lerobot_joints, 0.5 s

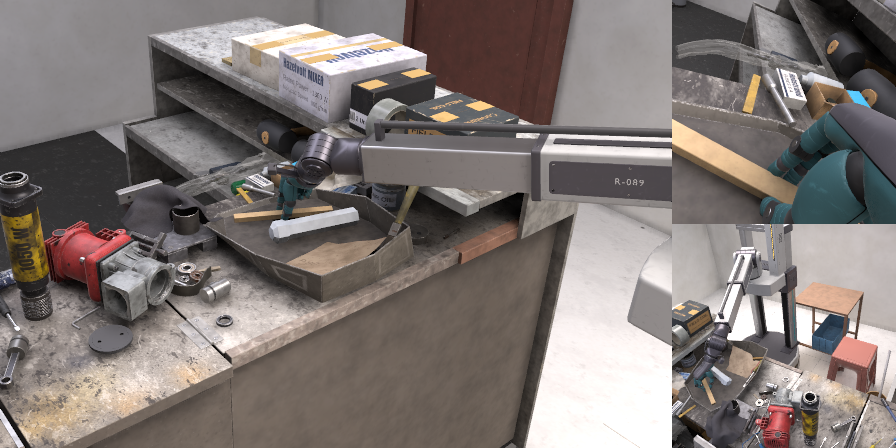R joints -27 80 299 -32 -52 73, 866 339 18, 13 16 -98, 88 -48 4, 15, tips 16 32 122, 24 62 123, 6 62 122, -8 29 64, -17 31 57. Torso joints 637. Camera -337 1227 850, 66 -57 -50, -64 -77 4
{"j1.pos": -26.7, "j2.pos": 80.4, "j3.pos": 298.6, "j4.pos": -32.4, "j5.pos": -52.2, "j6.pos": 73.0, "grip.pos": 16, "thumb_x.pos": 15.7, "thumb_y.pos": 31.9, "thumb_z.pos": 121.7, "index_x.pos": 23.7, "index_y.pos": 61.5, "index_z.pos": 122.7, "middle_x.pos": 6.2, "middle_y.pos": 62.4, "middle_z.pos": 121.8, "ring_x.pos": -7.5, "ring_y.pos": 28.8, "ring_z.pos": 64.2, "little_x.pos": -16.8, "little_y.pos": 31.0, "little_z.pos": 56.6, "t1.pos": 637.1}

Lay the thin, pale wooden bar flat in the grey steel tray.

{"j1.pos": -26.7, "j2.pos": 80.4, "j3.pos": 298.7, "j4.pos": -32.3, "j5.pos": -52.2, "j6.pos": 73.0, "grip.pos": 20, "thumb_x.pos": 15.2, "thumb_y.pos": 29.5, "thumb_z.pos": 122.0, "index_x.pos": 23.7, "index_y.pos": 62.6, "index_z.pos": 122.7, "middle_x.pos": 5.7, "middle_y.pos": 64.9, "middle_z.pos": 121.9, "ring_x.pos": -7.5, "ring_y.pos": 28.8, "ring_z.pos": 63.8, "little_x.pos": -16.7, "little_y.pos": 31.0, "little_z.pos": 56.5, "t1.pos": 637.1}
